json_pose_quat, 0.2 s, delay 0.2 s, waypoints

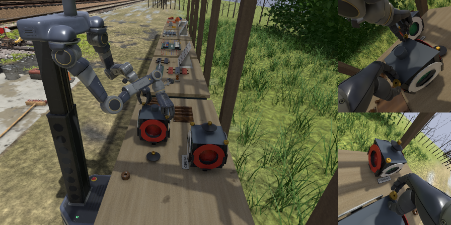R 539 -71 214, 0 0 -100, 62 -78 0, 32, tips 15 23 124, 24 70 125, 7 71 125, -10 41 64, -22 40 57. L 380 83 216, 0 0 -100, -99 14 0, 18, tips 15 -30 124, 25 -63 126, 6 -63 125, -9 -40 60, -21 -40 54. Base. Camera 553 -1158 841, 0 87 -48, 100 3 5
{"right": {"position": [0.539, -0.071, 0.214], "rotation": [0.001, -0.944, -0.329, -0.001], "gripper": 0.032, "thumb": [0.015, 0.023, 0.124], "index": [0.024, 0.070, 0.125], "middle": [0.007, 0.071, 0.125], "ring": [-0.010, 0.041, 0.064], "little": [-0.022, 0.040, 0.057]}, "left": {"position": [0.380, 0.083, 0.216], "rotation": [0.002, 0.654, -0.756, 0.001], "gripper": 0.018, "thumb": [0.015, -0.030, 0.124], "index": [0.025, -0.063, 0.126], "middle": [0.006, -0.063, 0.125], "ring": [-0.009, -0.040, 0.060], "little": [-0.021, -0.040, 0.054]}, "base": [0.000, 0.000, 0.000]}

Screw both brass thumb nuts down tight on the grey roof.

{"right": {"position": [0.537, -0.073, 0.214], "rotation": [0.002, -0.850, -0.526, 0.000], "thumb": [0.014, 0.024, 0.124], "ring": [-0.010, 0.041, 0.065], "little": [-0.022, 0.040, 0.058]}, "left": {"position": [0.380, 0.083, 0.215], "rotation": [0.002, 0.551, -0.835, 0.001], "gripper": 0.002, "thumb": [0.017, -0.048, 0.118], "index": [0.023, -0.054, 0.123], "middle": [0.006, -0.056, 0.122], "ring": [-0.010, -0.041, 0.058], "little": [-0.021, -0.040, 0.052]}, "base": [-0.001, 0.000, 0.000]}
